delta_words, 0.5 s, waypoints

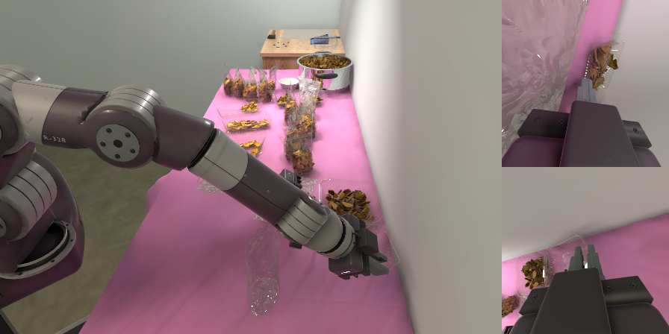R 215 513 433, 69 70 17, -12 35 -93, 12. L 146 574 674, 87 48 -5, 48 -88 -4, 0. Camera 595, -2 56 83, 100 4 0

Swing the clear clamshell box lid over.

R right 8 up 72 away 37 tipnear 30 tipleft 4 close 2 L right 1
